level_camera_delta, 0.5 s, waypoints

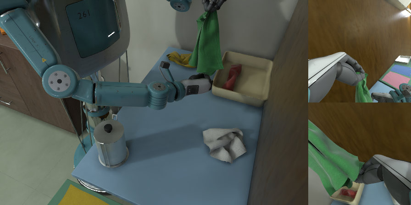R 179 523 680, 36 24 90, 93 -3 -37, 0, tips 13 44 125, 22 50 125, 4 47 125. L 160 287 701, -22 77 -60, -64 35 68, 0, tips 16 -45 122, 21 -57 125, 4 -54 123. Base. Camera 1582, 0 70 72, 100 0 0

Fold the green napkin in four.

R476428479483504502500t504529487i497480490m501491495 L527537566497493512500t502483492i499516493m500504498 B500500500
